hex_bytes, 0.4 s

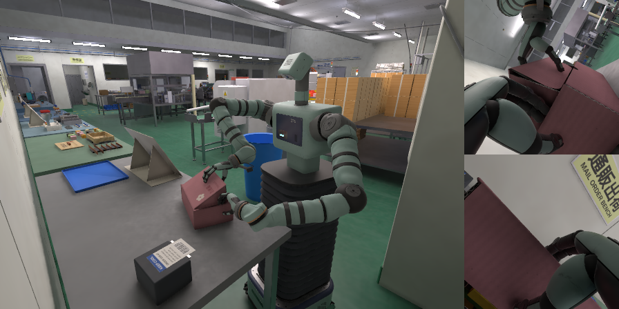R -86 420 897, -45 88 -18, -81 -48 -34, 57, tips 13 5 104, 18 74 105, 4 74 105. L -38 467 770, -56 69 45, 28 68 -68, 27, tips 13 -20 105, 18 -60 106, 4 -59 106. Base. Camera 545, 0 31 95, 100 1 0

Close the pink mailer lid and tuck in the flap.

7FE6FA835B0F80E80D8927FF8288008007DD7FB7FF7ED7F57F17E67D8800800800B918008008007FD80D7FF800800800800800800
